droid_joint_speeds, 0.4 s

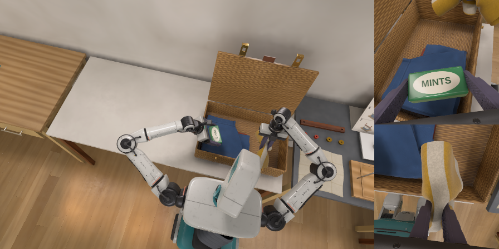R joints 118 36 -91 88 -56 114 60, 401 -190 260, -24 -1 -97, -3 -100 2, 20. L joints 123 55 -105 119 -63 52 -8, 435 73 225, 24 -61 -76, -93 -37 0, 109. Torso joints 257. Base. Camera -113 155 1412, 43 7 -90, 21 -98 3

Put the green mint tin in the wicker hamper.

[0.26, -0.06, -0.63, -0.33, -0.07, -0.21, -0.57, 0.86, -0.24, -0.34, 0.08, -0.38, 0.17, -0.01, -0.43, 0.18, 0.000, 0.000, 0.000, 0.000]
